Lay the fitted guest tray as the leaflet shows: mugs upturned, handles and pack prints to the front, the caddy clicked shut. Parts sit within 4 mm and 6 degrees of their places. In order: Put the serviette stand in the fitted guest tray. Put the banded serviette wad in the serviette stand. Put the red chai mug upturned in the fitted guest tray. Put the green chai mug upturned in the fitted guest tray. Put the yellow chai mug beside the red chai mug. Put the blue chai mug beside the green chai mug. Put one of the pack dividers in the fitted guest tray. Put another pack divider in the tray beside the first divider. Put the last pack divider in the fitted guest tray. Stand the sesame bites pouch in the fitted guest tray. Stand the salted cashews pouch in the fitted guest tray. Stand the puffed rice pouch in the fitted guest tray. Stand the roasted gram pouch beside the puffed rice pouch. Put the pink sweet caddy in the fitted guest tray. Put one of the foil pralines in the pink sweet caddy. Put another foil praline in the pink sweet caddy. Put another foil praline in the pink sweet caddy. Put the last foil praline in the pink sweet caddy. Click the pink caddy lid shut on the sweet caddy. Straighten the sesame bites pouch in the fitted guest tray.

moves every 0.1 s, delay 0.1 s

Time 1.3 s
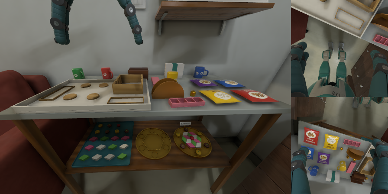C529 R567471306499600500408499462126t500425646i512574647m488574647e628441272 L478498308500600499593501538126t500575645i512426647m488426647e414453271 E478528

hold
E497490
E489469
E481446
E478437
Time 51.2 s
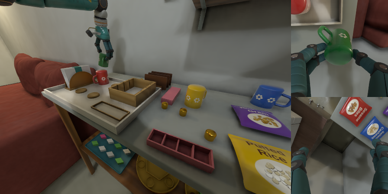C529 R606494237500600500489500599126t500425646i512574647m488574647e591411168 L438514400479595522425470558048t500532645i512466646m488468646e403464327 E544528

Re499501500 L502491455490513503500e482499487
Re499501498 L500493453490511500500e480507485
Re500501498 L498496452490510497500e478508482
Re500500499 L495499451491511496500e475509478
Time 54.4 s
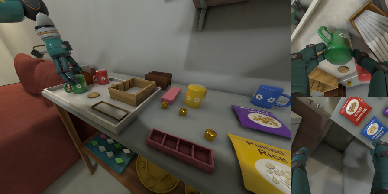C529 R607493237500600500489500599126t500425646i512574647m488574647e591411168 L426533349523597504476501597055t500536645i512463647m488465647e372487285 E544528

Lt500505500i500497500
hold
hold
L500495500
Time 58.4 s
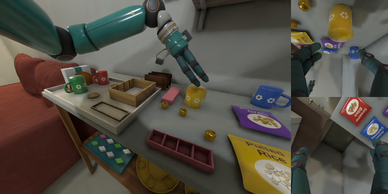C529 R607493237500600500489500599126t500425646i512574647m488574647e591411168 L542523324563572471540501592076t500547645i512454647m488454647e433501334 E544528

L500507500502500505500
L501513500504500510500
L502517500506500513500
L502518499506500513500
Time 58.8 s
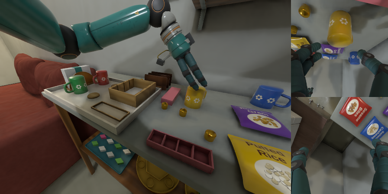C529 R607493237500600500489500599126t500425646i512574647m488574647e591411168 L542528324553581476540501592076t500547645i512454647m488454647e438499335 E544528

L501519499504499509500
L500518500502499505500
L499511500501500503500
hold
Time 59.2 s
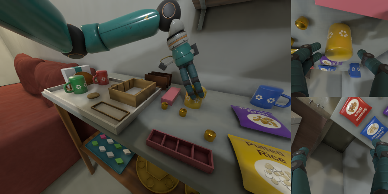C529 R607493237500600500489500599126t500425646i512574647m488574647e591411168 L542535324545587479539501592076t500547645i512454647m488454647e442500336 E544528

hold
Lt500495500i500504500m500504500
Li500505500m500505500
Lt500495500
Lt500495500i500505500m500505500
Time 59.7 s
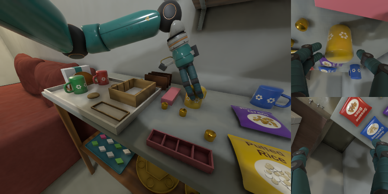C529 R607493237500600500489500599126t500425646i512574647m488574647e591411168 L542535324545587479540501592068t500543645i512458647m488458647e442499336 E544528

Lt500495500i500505500m500505500
Lt500495500i500505500m500505500
Lt500495500i500505500m500505500
Lt500495500i500505500m500505500
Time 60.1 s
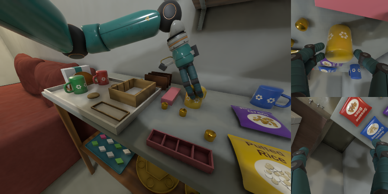C529 R607493237500600500489500599126t500425646i512574647m488574647e591411168 L542535324545587479540501592058t500537645i512463647m488463647e442499336 E544528

Lt500495500i500505500m500505500
Lt500495500i500505500m500505500
Lt500501500i500500499m500505500
Lt500495499i500504499m500504499
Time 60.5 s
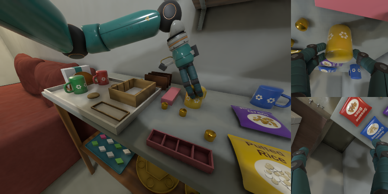C529 R607493237500600500489500599126t500425646i512574647m488574647e591411168 L542535324545587479540501592051t500534646i512466647m488467647e442499336 E544528

Lt500486497i500510498m500509498
Lt500477494i500516497m500515497
L500498501t500477493i500517496m500516496
L496489503499503499500t500477493i500519496m500518496
L491478506498507499500
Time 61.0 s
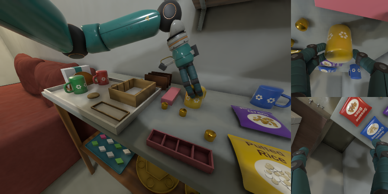C529 R607493237500600500489500599126t500425646i512574647m488574647e591411168 L541533325545587478541502591048t500532645i512466646m488468647e442499336 E544528

L480473512499514502500
L470474516501522505500
L469479517504526506500
L471484516505527506500
